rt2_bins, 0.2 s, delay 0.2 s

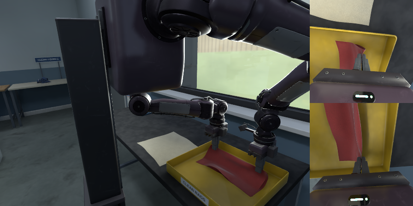R 467 -126 67, 0 0 -100, 98 18 0, 2. L 429 78 67, 0 0 -100, 98 19 0, 2. Base. Camera -115 -498 526, 36 89 -28, 92 -39 -5

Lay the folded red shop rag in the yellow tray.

0 141 130 116 129 128 128 194 142 131 116 127 128 128 194 128 128 128
